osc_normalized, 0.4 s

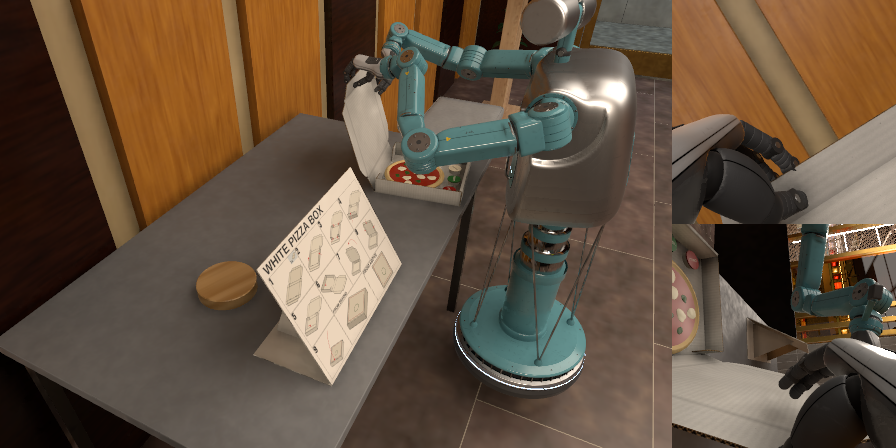R 640 -111 243, 40 54 -74, -58 77 25, 72, tips 15 3 124, 21 90 126, 4 90 125. L 653 67 324, 55 -21 -81, -83 -8 -55, 0, tips 18 -39 124, 28 -53 124, 4 -51 124. Base. Camera 86 1453 885, 34 -73 -59, -91 -40 -2

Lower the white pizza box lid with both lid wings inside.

[0.036, 0.009, -0.011, -0.022, 0.042, -0.020, -0.50, 0.001, -0.008, 0.004, 0.000, 0.000, 0.000, 0.000, 0.000, 0.000, -0.041, -0.003, -0.010, 0.038, -0.428, -0.002, 1.00, 0.000, 0.000, 0.000, 0.000, 0.000, 0.000, 0.000, 0.000, 0.000, 0.000, 0.000, 0.000]
